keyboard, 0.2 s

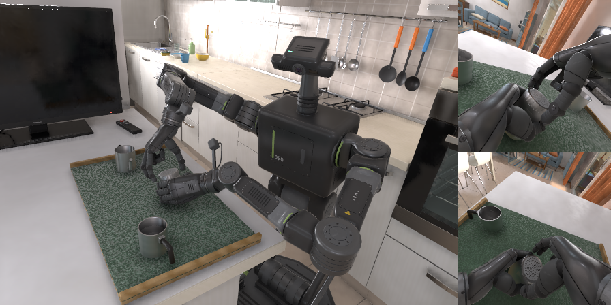R -154 456 768, 30 94 -15, -87 20 -45, 74, tips 15 2 125, 23 91 126, 6 91 125, -10 40 66, -21 39 60. L -154 505 783, -52 47 71, 80 -2 60, 27, tips 23 -28 122, 20 -72 124, 4 -68 124, -13 -73 121, -28 -88 110. Base. Camera 561, 3 45 89, 100 -6 0

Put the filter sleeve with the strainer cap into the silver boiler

R> x8 thumb 0 1 0 index 0 -2 0 middle 0 -3 0 L> x15
